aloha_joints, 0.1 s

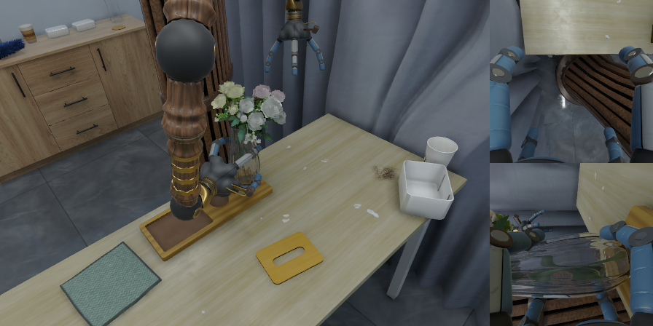R joints -96 -53 -13 60 -147 -79 32, 117 -312 131, 31 94 -16, -71 11 -70, 125, tips 0 -71 178, 76 -2 179, -3 74 179, -66 2 179. L joints -36 -49 15 134 26 -76 119, 224 188 223, 6 -28 -96, 11 -95 29, 195, tips 0 110 179, 110 0 179, 0 -110 179, -110 0 179. Torso joints 659. Base. Camera 351 -1127 806, -21 75 -63, 97 22 -6
[-0.629, -0.864, 0.269, 2.338, 0.447, -1.318, 2.081, 1.00, 0.000, 0.110, 0.179, 0.110, 0.000, 0.179, 0.000, -0.110, 0.179, -0.110, 0.000, 0.179, -1.673, -0.927, -0.223, 1.053, -2.557, -1.387, 0.555, 0.64, 0.000, -0.071, 0.178, 0.076, -0.002, 0.179, -0.003, 0.074, 0.179, -0.066, 0.002, 0.179, 0.659, 0.000, 0.000, 0.000]

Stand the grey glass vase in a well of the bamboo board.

[-0.629, -0.864, 0.269, 2.337, 0.447, -1.317, 2.080, 1.00, 0.000, 0.110, 0.179, 0.110, 0.000, 0.179, 0.000, -0.110, 0.179, -0.110, 0.000, 0.179, -1.670, -0.924, -0.223, 1.048, -2.559, -1.395, 0.552, 0.56, -0.001, -0.047, 0.174, 0.030, 0.018, 0.167, 0.017, 0.031, 0.167, -0.027, -0.018, 0.166, 0.659, 0.000, 0.000, 0.000]
